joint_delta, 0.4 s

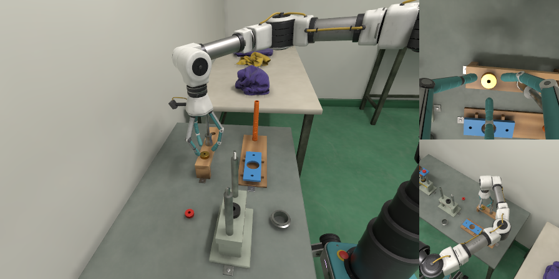R joints 89 29 -91 69 -92 86 -23, 640 -115 100, 0 0 -100, -46 -89 0, 50, tips 0 -31 199, 27 16 200, -27 16 200. Torso joints 334. Base. Camera 489 481 560, 17 -80 -57, -98 -16 -7

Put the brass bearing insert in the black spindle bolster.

R495500498500496493501500t500500500i500500500m500500500 B500500500
